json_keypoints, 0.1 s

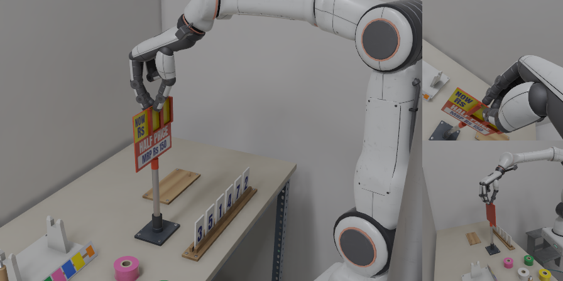R 626 41 362, 6 3 -100, 94 32 7, 2, tips 21 53 176, 33 76 178, 8 75 178, -14 61 79, -31 60 72. Base. Camera -256 761 771, 63 -66 -41, -72 -69 1
{"arm": {"points": [618.2, 37.6, 481.5, 615.6, 37.5, 361.0, 636.2, 44.5, 362.5], "thumb": [20.9, 52.5, 176.1], "index": [32.7, 75.9, 178.0], "middle": [8.1, 75.4, 177.8], "ring": [-14.0, 61.3, 79.3], "little": [-31.3, 59.6, 72.3]}, "base": [0.0, 0.0, 0.000]}

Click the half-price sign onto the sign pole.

{"arm": {"points": [614.9, 23.3, 522.3, 604.3, 20.6, 401.3, 640.5, 32.9, 403.9], "thumb": [21.0, 44.2, 176.0], "index": [32.7, 85.9, 177.9], "middle": [8.1, 86.3, 177.7], "ring": [-14.0, 58.3, 82.8], "little": [-30.8, 57.6, 76.8]}, "base": [0.1, 0.0, 0.000]}
